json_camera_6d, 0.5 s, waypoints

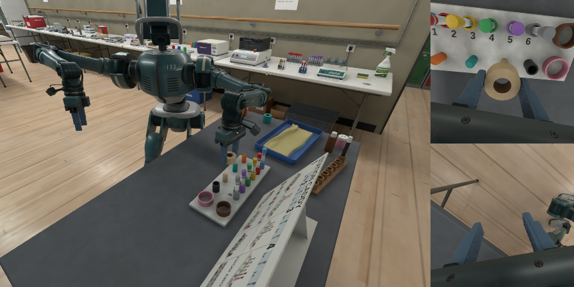R -544 -75 872, -3 92 39, -26 -38 89, 60. L 52 46 778, -1 84 55, -68 39 -62, 49. Base. Camera 1333, 1 -84 -55
{"right": {"position": [-0.544, -0.075, 0.872], "rotation": [-0.966, 0.075, -0.246, -0.256, -0.383, 0.888], "gripper": 0.060}, "left": {"position": [0.052, 0.046, 0.778], "rotation": [0.734, 0.379, -0.564, -0.679, 0.392, -0.620], "gripper": 0.049}, "base": [0.000, 0.000, 0.000]}

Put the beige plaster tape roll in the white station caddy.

{"right": {"position": [-0.544, -0.075, 0.872], "rotation": [-0.966, 0.075, -0.246, -0.256, -0.383, 0.888], "gripper": 0.060}, "left": {"position": [0.039, 0.076, 0.797], "rotation": [0.816, 0.325, -0.479, -0.578, 0.440, -0.687], "gripper": 0.048}, "base": [0.000, 0.000, 0.000]}
